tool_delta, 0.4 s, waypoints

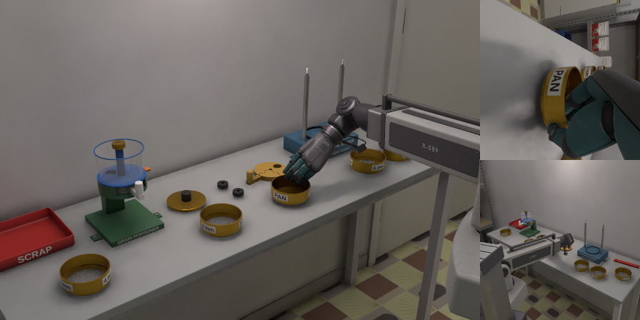R 153 734 1390, -57 79 23, -37 1 -93, 0, tips 17 45 120, 22 58 122, 4 57 122, -12 68 120, -27 76 107. Camera 765, 0 44 90, 100 0 0

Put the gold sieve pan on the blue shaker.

R487500483500500500500t502521488i500494498m500490495r500500500l500500500
